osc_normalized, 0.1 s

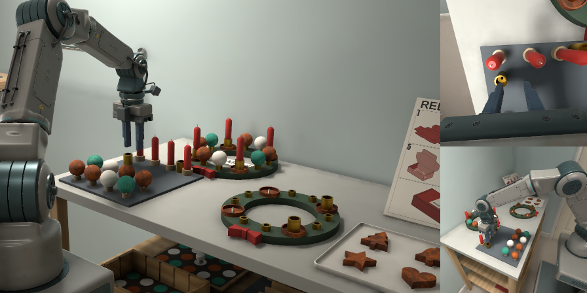R 587 229 74, 1 -1 -100, 0 -100 1, 36. Base. Camera -449 -787 491, 79 55 -28, 58 -82 3

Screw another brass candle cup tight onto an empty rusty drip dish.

[0.006, 0.039, -0.033, 0.004, -0.002, 0.036, 0.35, 0.000, 0.000, 0.000]
